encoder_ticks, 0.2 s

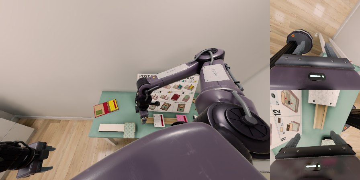R joints 87 55 -115 126 -68 -18 87, 325 -201 874, 0 0 -100, -95 32 0, 108. L joints 108 82 -126 127 -73 -9 34, 330 330 919, 0 0 -100, 99 -15 0, 70. Torso joints 780. Base. Head -29 52. Camera 121 -35 1484, 54 -30 -79, -48 -88 0
3034,2675,744,3486,1271,1847,3037,108,3273,2979,610,3491,1217,1943,2434,70,780,0,0,2048,1723,2636

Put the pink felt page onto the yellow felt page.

3028,2839,715,3555,1285,1808,2955,108,3273,2979,610,3492,1217,1942,2435,70,780,0,0,2048,1725,2635
